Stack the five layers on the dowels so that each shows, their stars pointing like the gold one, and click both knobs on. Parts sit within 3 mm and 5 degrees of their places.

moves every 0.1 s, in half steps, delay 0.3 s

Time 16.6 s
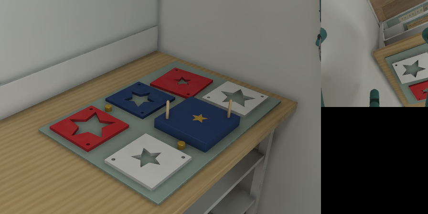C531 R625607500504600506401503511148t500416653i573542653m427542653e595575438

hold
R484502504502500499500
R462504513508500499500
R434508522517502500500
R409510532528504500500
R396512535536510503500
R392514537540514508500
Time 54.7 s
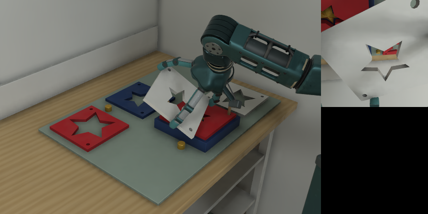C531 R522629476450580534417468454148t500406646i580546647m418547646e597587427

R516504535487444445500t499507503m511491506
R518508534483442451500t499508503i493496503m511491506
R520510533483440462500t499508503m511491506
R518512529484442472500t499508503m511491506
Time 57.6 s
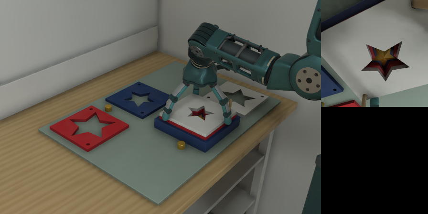C531 R533648493500600499494499400148t500406647i580546647m418547646e583588433

Rt500500501i499500500m500500501
Rt500499499i501500499m499500499
Rt500499499i502501499m499501499
Rt500498498i502501498m499501498
Rt500497498i503502498m498501498
Rt500493495i505503496m495503496
R500500500t500495496m496502497
Ri504502497
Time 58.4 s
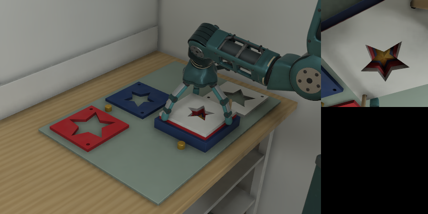C531 R533648492500600499495499400148t500404645i582548645m416549644e583588433

hold
hold
hold
R498488501
R497464503503498503500
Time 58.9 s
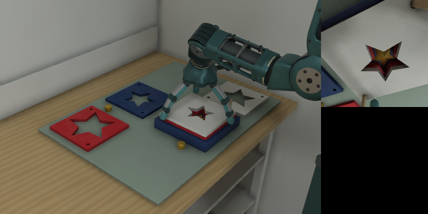C531 R533648492500600499495499400148t500398640i588551641m412551641e583588433

R483446516515492511500
R462444535534482525500
R439454552540474529500
R426472564535470523500
R416488575524470512500
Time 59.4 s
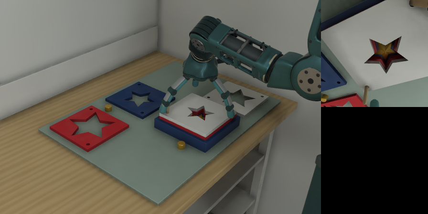C531 R532644493498600501496501400148t500398640i588551641m412551641e584588433

R411504579515468500500
R412518581500470489500
R418530576484472476500
R431534564475476469500
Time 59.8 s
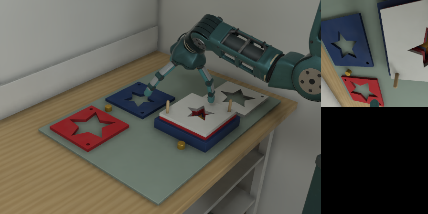C531 R517635506478595524514527405148t500398640i588551641m412551641e582588434

R450536546473482470500
R470536527476490477500
R486532512485494484500
R495522504493498492500
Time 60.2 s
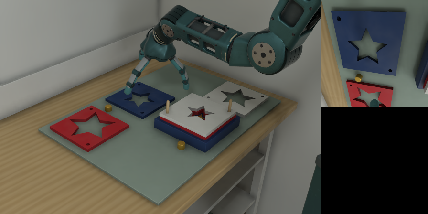C531 R500641521488598513536516408148t500398640i588551641m412551641e562582453

R502512499
R502502499
hold
hold
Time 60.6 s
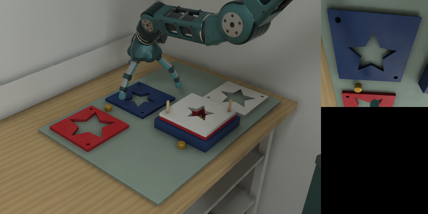C531 R496647525500600500542500409148t500398640i588551641m412551641e550573465

R500512500
R500526500
R500536500
R498540501
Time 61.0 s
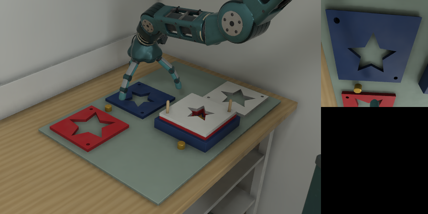C531 R496648525500600500542500409148t500398640i588551641m412551641e550573465

R499536503
R500530500
R500516500
hold
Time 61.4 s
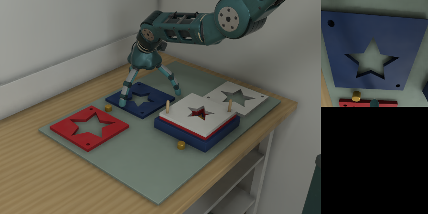C531 R496653525500600500542500409148t500398640i588551641m412551641e547571467

hold
R502500499500498500500
hold
hold
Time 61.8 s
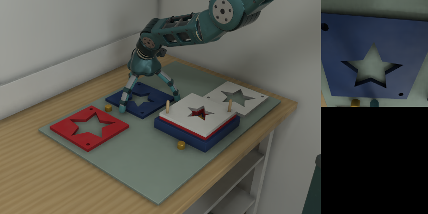C531 R496658525500600500542500409148t500398640i588551641m412551641e545568469

Rt500502502i498499502m503498502
Rt500508506i493496506m508496506
Rt500512508i490494508m510494508
Rt500511508i489494508m510494508
Rt500504503i495497504m510494507
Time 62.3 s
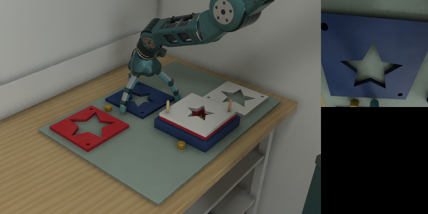C531 R496658525500600500542500409148t500398641i588551641m412551641e545568469

Rt500499499i496497502m503498501
Rt500503500i491495504m506496502
Rt500507502i487492506m510494504
R500500500500502500500t500508503i488493505
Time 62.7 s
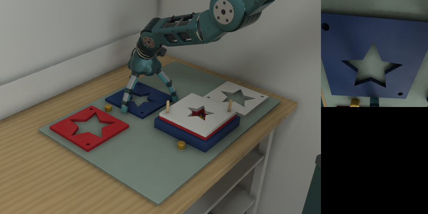C531 R496658525500600500542500409148t500406647i583548647m419547648e545568469

R500488500503508501500
R500474500503518503500i489493505
R500470500507540508500t500509503i491494504m507496503
R500474500510560513500t500509504i491494504
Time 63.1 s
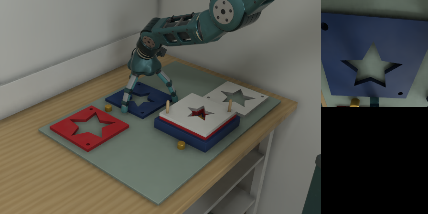C531 R496658525500600500542500409148t500406646i581547647m420546647e545568469

R500478500513574521500i492494504m506495503
R498478501512580525500i492493504m506495503
R500482500507586527500i492493504m506495503
R499480503501588525500i492493504m505495503
